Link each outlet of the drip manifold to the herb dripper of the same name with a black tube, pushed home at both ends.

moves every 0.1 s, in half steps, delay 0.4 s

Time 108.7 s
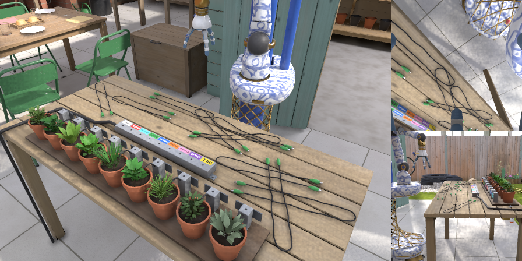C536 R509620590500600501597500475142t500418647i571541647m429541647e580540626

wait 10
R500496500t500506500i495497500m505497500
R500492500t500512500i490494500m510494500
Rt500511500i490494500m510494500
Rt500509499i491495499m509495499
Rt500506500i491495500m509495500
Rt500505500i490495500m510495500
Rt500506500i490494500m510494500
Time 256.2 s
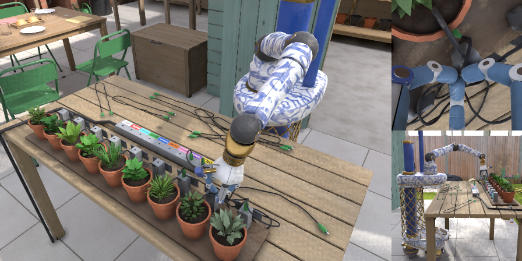C536 R514662396476597504516500599005t500492634i512507631m493505635e577574455

R487470507
R485464506
R487460502t500506495i499499499m509494493
R491466501t500505496i501500500m507495495
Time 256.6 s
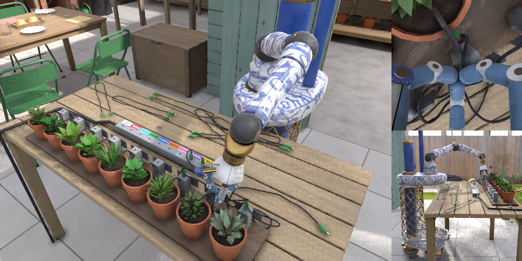C536 R514661396477597504516500599004t500492634i511506630m493505635e577573455

R497482502
hold
R500500500
hold
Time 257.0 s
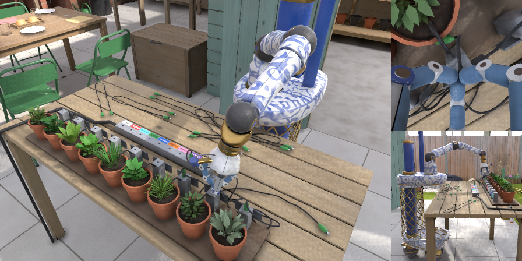C536 R511653397476597504516500599003t500493634i511506630m493505635e575569457

hold
hold
hold
hold
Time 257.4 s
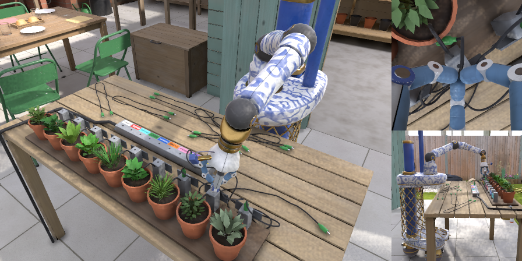C536 R511652398476597504516500599004t500493634i511507630m493505635e575569457

R495492503
R487484509
R478472514
R473462514
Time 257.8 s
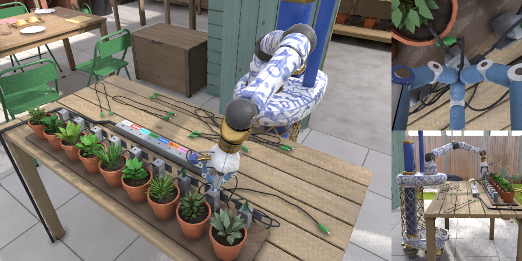C536 R511652397476597504516500599004t500493634i511507630m493505635e575569457

R475456513
R480452510
R486448505
R492446503
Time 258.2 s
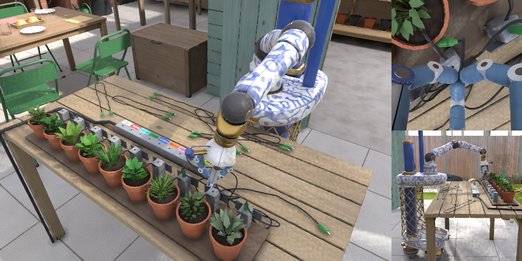C536 R507647400476597504516500599004t500493634i511507630m493505635e573566458

R498450504
R502456503
R502470503
R501480502
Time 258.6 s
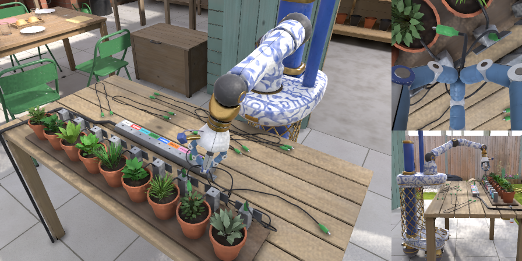C536 R504637401476597504516500599004t500493634i511507630m493505635e571562460

R500490500
hold
hold
hold
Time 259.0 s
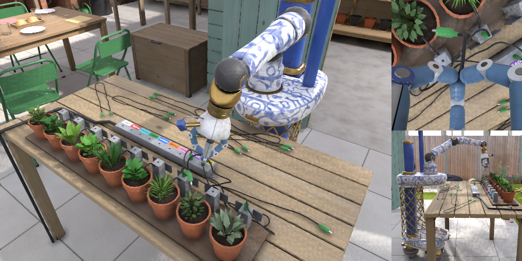C536 R504628402476597504516500599004t500493634i511507630m493505635e571558462

hold
hold
hold
hold
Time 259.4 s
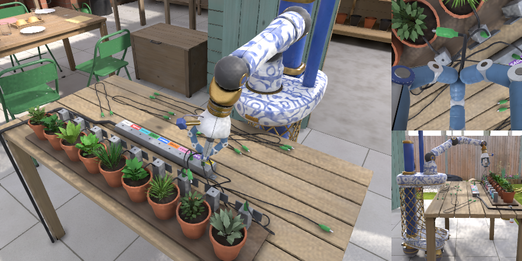C536 R504628402476597504516500599004t500493634i511507630m493505635e571558462

hold
hold
hold
hold
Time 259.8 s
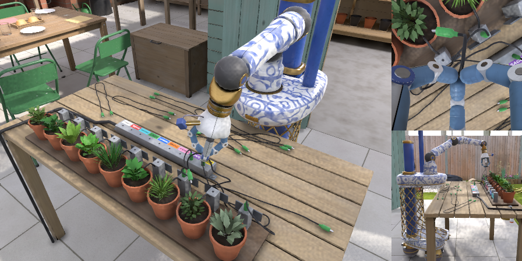C536 R504628402476597504516500599004t500493634i511507630m493505635e571559462

hold
hold
hold
hold
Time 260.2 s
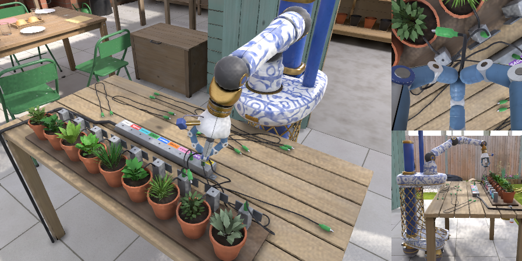C536 R504628402476597504516500599004t500493634i511507630m493505635e571559462

hold
hold
hold
hold
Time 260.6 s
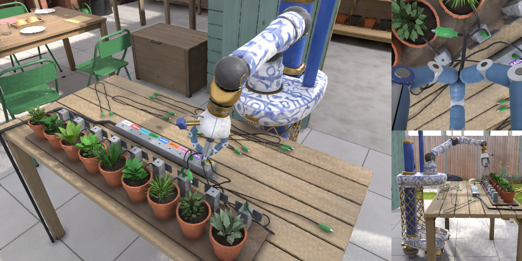C536 R504628402476597504516500599004t500493634i511507630m493505635e571559462

hold
hold
hold
R514498510
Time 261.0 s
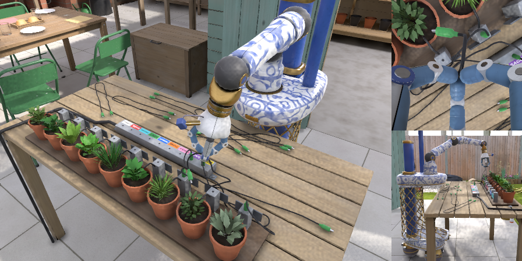C536 R504628402476597504516500599004t500493634i511507630m493505635e571559462

R527498520500496500500
R541500530506476498500
R551502533509456496500
R552504532511448495500i499500500
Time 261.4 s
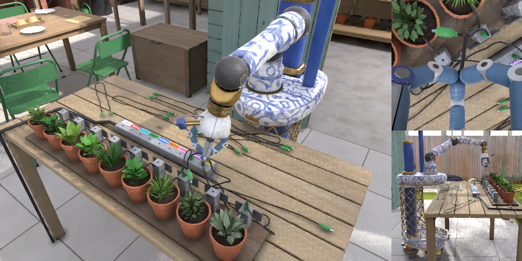C536 R505628402476597504516500599004t500493634i511507630m493505635e572557463

R549506531513444493500t500506496i499499500m508494495
R545510529513440493500t500507495i498499499m509494493
R543512526513440493500i497498499m510493493
R542510524513440493500t500508494i497498498m511493492
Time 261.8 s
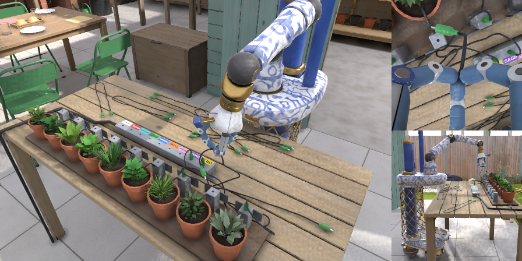C536 R514628408477597503494496600004t500493634i511507630m493505635e578551467

R540512521513438493500i496498498m511492492
R538512519510438493500
R538514519510438493500e504480522
R537514520508438494500
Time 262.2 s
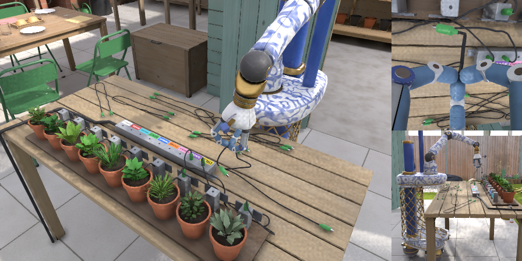C536 R525631414482598503445487583003t500493635i511506631m493505635e582542476

R537516520508438494500i496498497
R534516520508438494500
R534516517508438494500
R534518517508438494500
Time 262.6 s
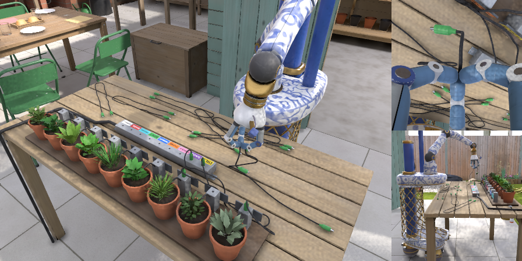C536 R533634418485599502416486552003t500493635i511506631m493505635e582538479

R534518517505436494500
R532520517505436494500
R532520517505438494500
R532522514505438494500
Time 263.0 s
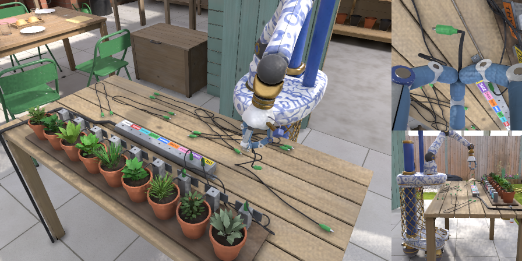C536 R541638422488599502401488507003t500493635i511506631m493505635e581534484

R530522515504436495500
R530524515503438493500
R530528515503438493500
R528532515501436494500
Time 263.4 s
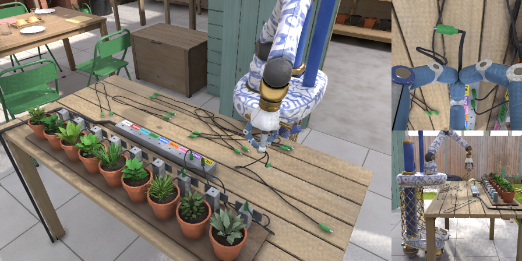C536 R548642425492600501409493459003t500493635i511506631m493505635e579532487

R528534515501438494500
R528540515501442494500
R525544514500448497500
R517538510499470498500
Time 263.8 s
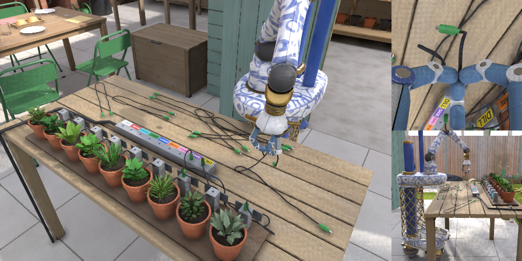C536 R556649429497600500443498418003t500493635i511506631m493505635e575532487

R509530506499490498500i497499498m510493492
R502516503t500506496i499500500m508494495
Rt500505496i500501500m507495495
R500500500
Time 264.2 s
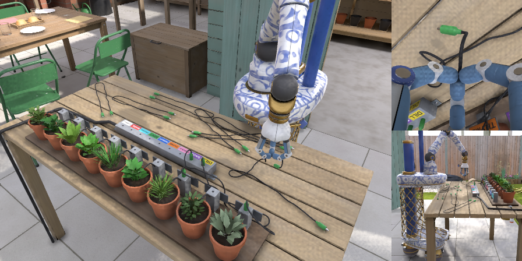C536 R561657431499600500475500403003t500493635i511506631m493505635e573533485

hold
hold
hold
hold
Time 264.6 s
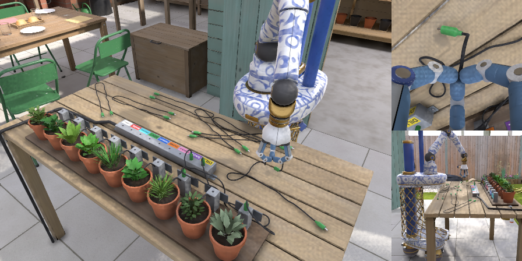C536 R562660432500600500476500403004t500493635i511507631m493505635e573534484

hold
hold
hold
hold
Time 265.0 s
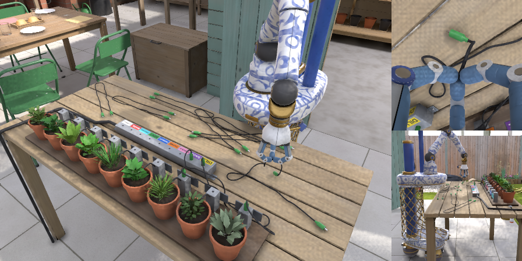C536 R562660432500600500476500403003t500493635i511507631m493505635e573534483

hold
hold
hold
hold
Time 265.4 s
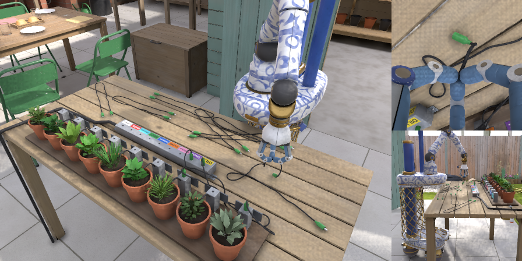C536 R562660432500600500476500403003t500493635i511507631m493505635e573534483

R499510498
R498522497
R494536495
R491548494
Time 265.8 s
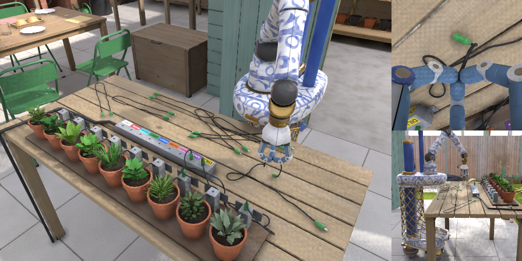C536 R562660432500600500476500403003t500493635i511507631m493505635e573534483

R489554495
R488554497
R491552501i500499500
R494546505
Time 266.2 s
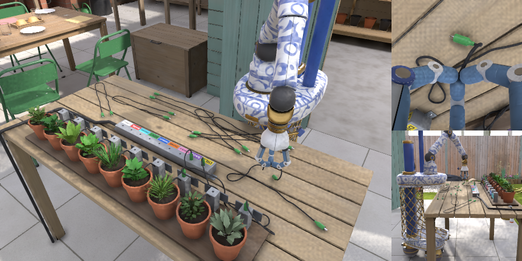C536 R561667431500600500476500403004t500493635i511507631m493505635e572537480

R495532503
R497520502
R500508503
hold
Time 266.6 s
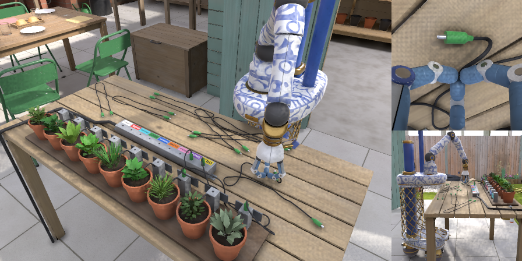C536 R559679431500600500476500403003t500493635i511506630m493505635e569546471

hold
hold
hold
Rt500503496i501501500m506496495
